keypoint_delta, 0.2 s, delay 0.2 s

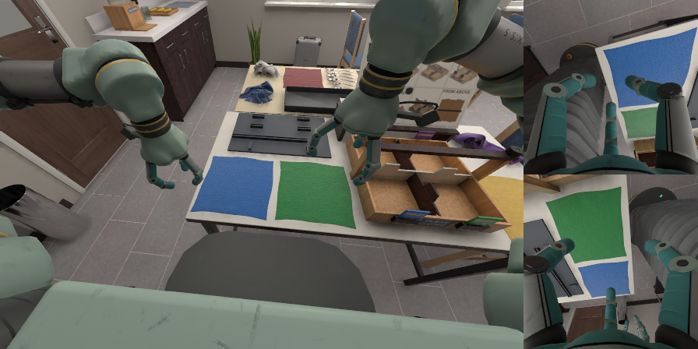R 177 282 266, 0 100 0, -73 0 -69, 110, tips 0 -65 147, 53 31 147, -54 31 147. L -198 357 269, 0 100 -1, -17 1 99, 50, tips 0 33 146, 29 -16 147, -29 -16 146. Base. Head 5 52. Camera 530, 0 79 61, 100 0 0

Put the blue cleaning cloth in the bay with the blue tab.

R414552500464499494535499507t500513500i486492500m514492500 L499554511500499507500500498t500501500i500500500m500500500 B500500500
